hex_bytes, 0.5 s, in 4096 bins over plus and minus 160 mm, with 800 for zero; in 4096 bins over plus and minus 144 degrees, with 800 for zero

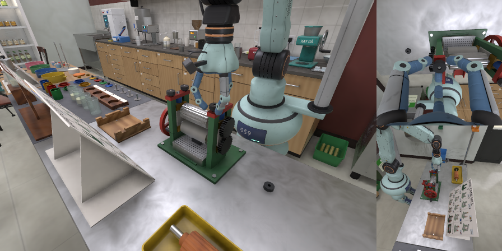R 65 196 418, 1 100 1, -25 -1 97, 34, tips 0 -25 147, 22 12 147, -22 10 147. Base. Camera 424, -1 52 85, 100 1 0

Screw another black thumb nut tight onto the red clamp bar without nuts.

8008008007FF80546DC0E8008008007F18027FF815808804800800800
